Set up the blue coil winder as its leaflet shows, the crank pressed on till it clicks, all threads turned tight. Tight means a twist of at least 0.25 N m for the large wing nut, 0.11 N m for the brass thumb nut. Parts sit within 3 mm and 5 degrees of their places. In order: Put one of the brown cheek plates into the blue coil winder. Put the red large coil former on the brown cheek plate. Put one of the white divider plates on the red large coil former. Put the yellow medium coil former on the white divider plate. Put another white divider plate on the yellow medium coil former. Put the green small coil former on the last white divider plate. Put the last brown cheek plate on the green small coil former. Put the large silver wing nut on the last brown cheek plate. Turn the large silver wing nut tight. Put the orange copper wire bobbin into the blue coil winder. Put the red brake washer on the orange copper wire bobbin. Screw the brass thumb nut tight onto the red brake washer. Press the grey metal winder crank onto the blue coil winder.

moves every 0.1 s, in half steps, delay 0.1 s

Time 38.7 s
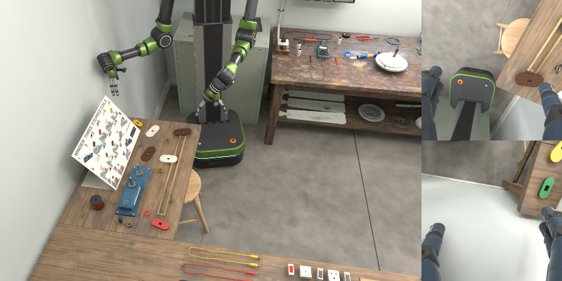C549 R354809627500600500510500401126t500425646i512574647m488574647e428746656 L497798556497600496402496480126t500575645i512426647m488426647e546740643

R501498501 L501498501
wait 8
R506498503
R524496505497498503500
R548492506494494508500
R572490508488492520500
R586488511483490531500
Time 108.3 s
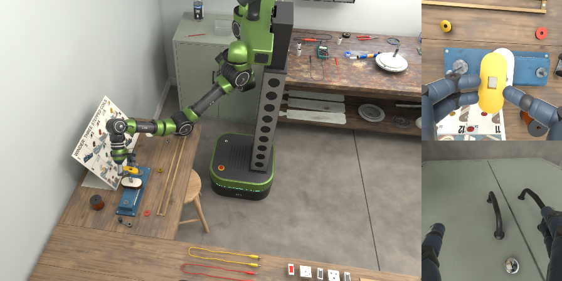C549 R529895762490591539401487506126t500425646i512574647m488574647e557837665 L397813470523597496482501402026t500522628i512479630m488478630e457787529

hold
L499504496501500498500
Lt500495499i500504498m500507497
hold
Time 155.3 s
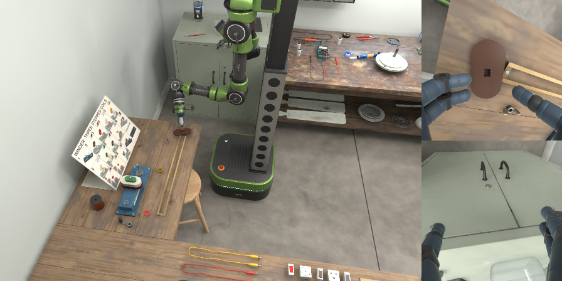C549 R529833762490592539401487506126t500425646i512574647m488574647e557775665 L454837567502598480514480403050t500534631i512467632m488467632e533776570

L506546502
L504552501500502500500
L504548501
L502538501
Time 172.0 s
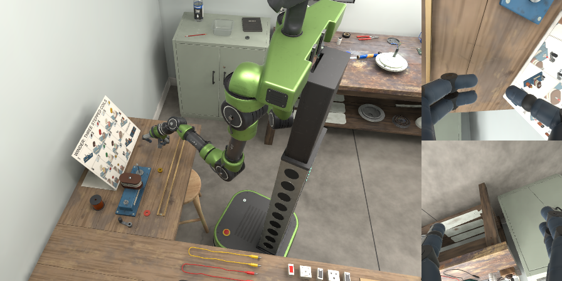C549 R589833621504592540409487539126t500425646i512574647m488574647e582775520 L424822526474594522404476489030t500524630i512477631m488477631e513775454

L528544584477510459500t500495497i500504498m500504498
L528544584477510459500t500498499i500502499m500501499
L527544582477510459500t500495498i500503499m500504499
L525546575479508461500t500494498i500505499m500505499
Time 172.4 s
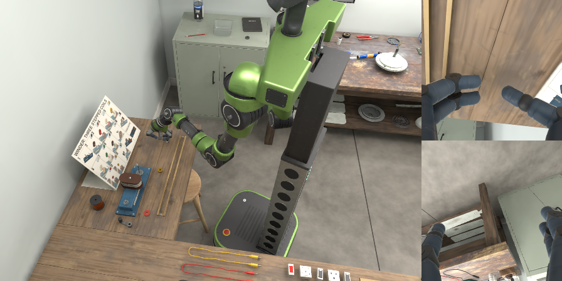C549 R589833621504592540409487539126t500425646i512574647m488574647e582775520 L428830539496599510400496495023t500520628i512480630m488480629e502769470

L522544559484506469500t500502501i500500501m500500501
L517540541491504479500t500504502
L509528521495504488500
hold
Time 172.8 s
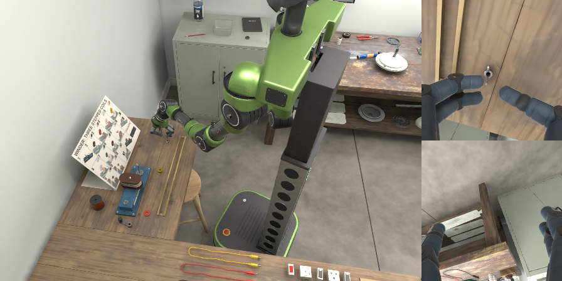C549 R589833621504592540409487539126t500425646i512574647m488574647e582775520 L432837549512599501401512499022t500520629i512481630m488481630e494762482

hold
hold
hold
hold
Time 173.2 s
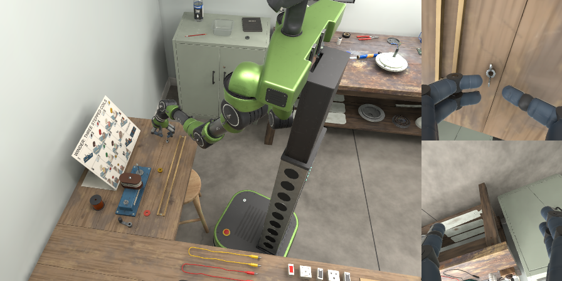C549 R589833621504592540409487539126t500425646i512574647m488574647e582775520 L432838549514599501401514499024t500521629i512481630m488480630e493761482

hold
hold
L500500498
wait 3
L504514496
L508532493500500498500
L509548491
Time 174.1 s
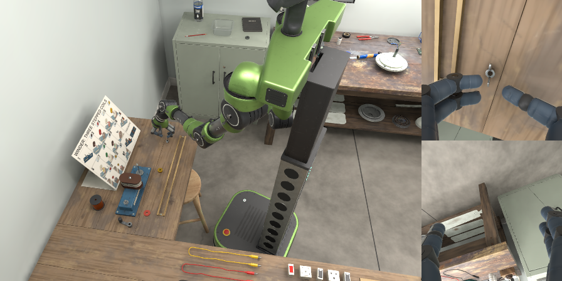C549 R589833621504592540409487539126t500425646i512574647m488574647e582775520 L432839549514599501401514499024t500521629i512481630m488480630e493761483

L508552493
L506548496500502500500
L504538496
L504524498
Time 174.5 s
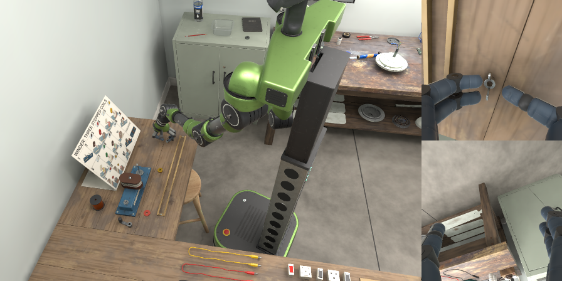C549 R589833621504592540409487539126t500425646i512574647m488574647e582775520 L433847549515599500401515500024t500521629i512481630m488480630e492759485

L502510498
hold
Lt500501501
hold
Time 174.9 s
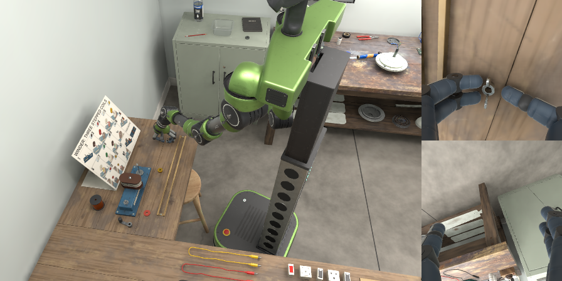C549 R589833621504592540409487539126t500425646i512574647m488574647e582775520 L433849549514599500401514500023t500520628i512481630m488480630e491759485

Lt500501502
Lt500498501i500504500m500504500
Lt500497501i500505500m500505500
Lt500496501
Lt500496501i500505500m500505500
Lt500496501i500505500m500505500
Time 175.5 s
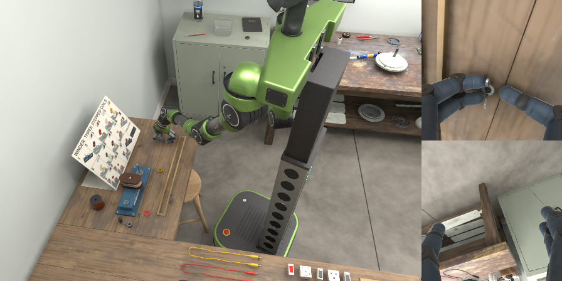C549 R589833621504592540409487539126t500425646i512574647m488574647e582775520 L433849549514599500401514500015t500517629i512485630m488484630e491759485

Lt500496501i500505500m500505500
Lt500496501i500505500m500505500
Lt500501500i500501500m500501500
Lt500499499i500501499m500501499
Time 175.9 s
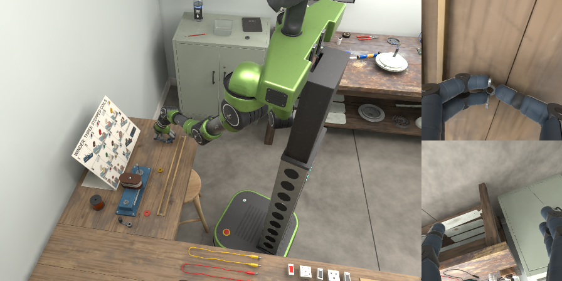C549 R589833621504592540409487539126t500425646i512574647m488574647e582775520 L433849549514599500401514500007t500513629i512489631m488489631e491759485

Lt500497498i500503498m500502498
Lt500495498i500503498m500503498
hold
Li500504498m500504498
Lt500496498
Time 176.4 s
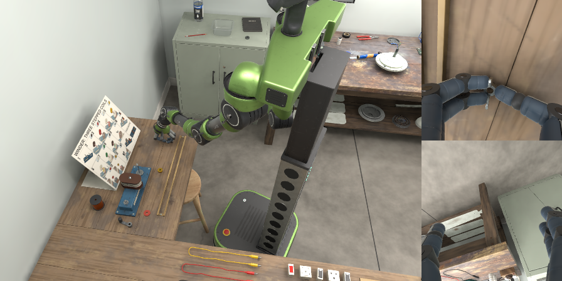C549 R589833621504592540409487539126t500425646i512574647m488574647e582775520 L433849549514599500401514500006t500512628i512490630m488489630e491759485

hold
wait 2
L502498498
L500494498
L500488498
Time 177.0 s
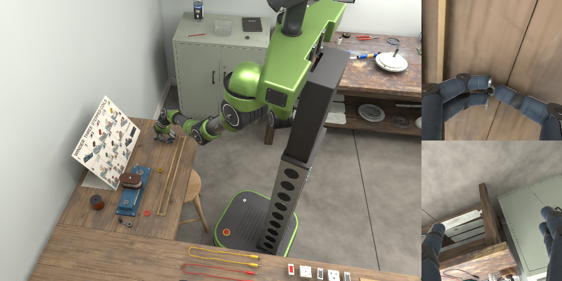C549 R589833621504592540409487539126t500425646i512574647m488574647e582775520 L433849549514599500401514500006t500512628i512490630m488489630e491759485

L500478498
L500468496500498502500
L495460482506492506500
L490456467513486511500
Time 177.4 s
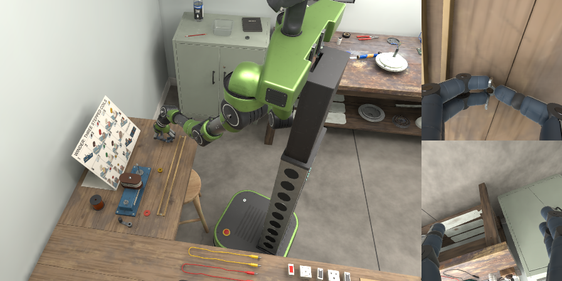C549 R589833621504592540409487539126t500425646i512574647m488574647e582775520 L433846548514599500401514500006t500512628i512490630m488489630e493761483

L487458451519478519500
L484462441526474524500
L482468437530470528500
L480472435532468528500
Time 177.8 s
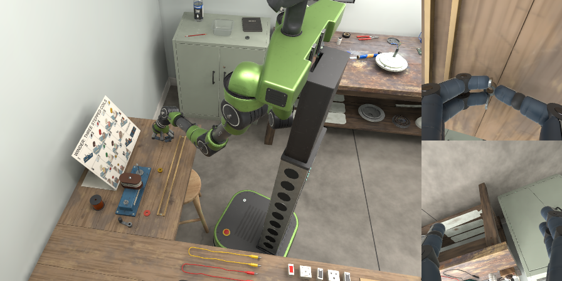C549 R589833621504592540409487539126t500425646i512574647m488574647e582775520 L430839541501599514401503488006t500512628i512490630m488489630e502769470

L477472427532464528500
L473470420532460526500
L468466404525452518500
L459460390521446511500
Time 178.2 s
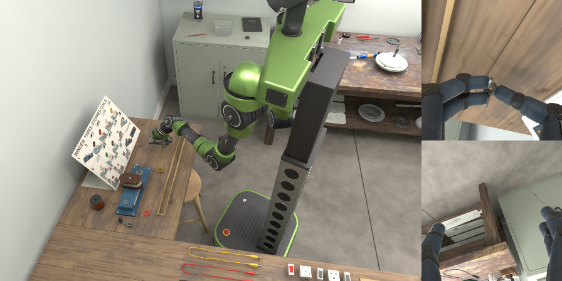C549 R589833621504592540409487539126t500425646i512574647m488574647e582775520 L425835529483594529406494467006t500512628i512490630m488489630e510774457

L454454381516442501500
L452452377514440497500
L452452375514438495500
L452452375514438493500
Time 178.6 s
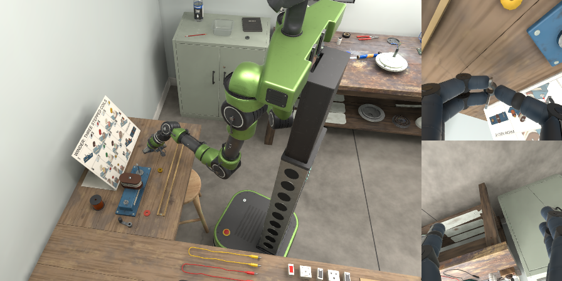C549 R589833621504592540409487539126t500425646i512574647m488574647e582775520 L418829513475592530419497442006t500512628i512490630m488489630e513775451

L452452373514440493500
L452452375513440491500
L452454377509442487500
L452454383507444480500
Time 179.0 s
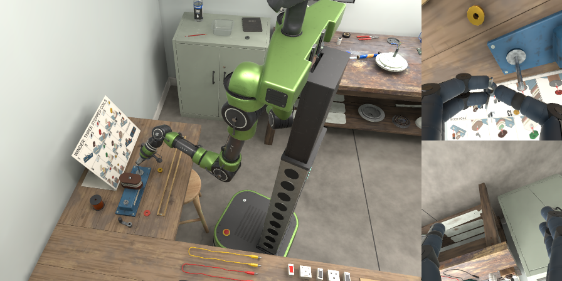C549 R589833621504592540409487539126t500425646i512574647m488574647e582775520 L410821493469591528442506419006t500512628i512490630m488489630e512775448

L457460397500452468500
L462464412497460458500
L467470424495466452500
L469476432493470450500
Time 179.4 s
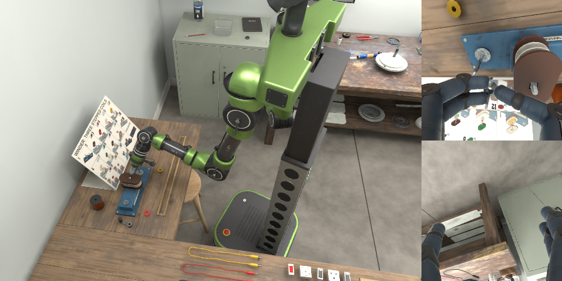C549 R589833621504592540409487539126t500425646i512574647m488574647e582775520 L404816477478595522467514407006t500512628i512490630m488489630e499772451

L472484440493474456500
L477494447494480462500
L486498463496488474500
hold
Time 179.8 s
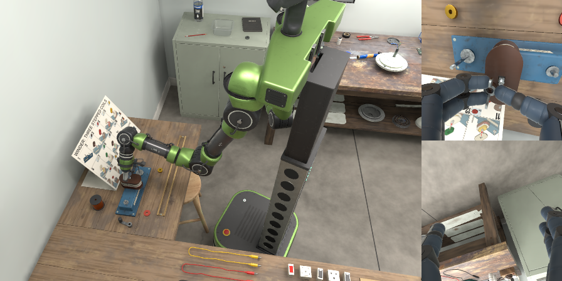C549 R589833621504592540409487539126t500425646i512574647m488574647e582775520 L399814468498598517483517403006t500512628i512490630m488489630e485767452

hold
hold
hold
hold
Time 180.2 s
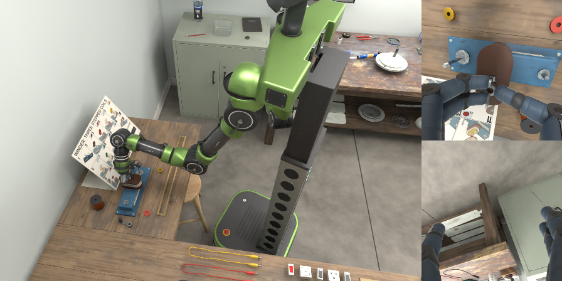C549 R589833621504591540409487539126t500425646i512574647m488574647e582775520 L399814466502599517486517402006t500512628i512490630m488489630e483766452

hold
L502500500
Li500503499m500505498
L502500500
L502500500
hold
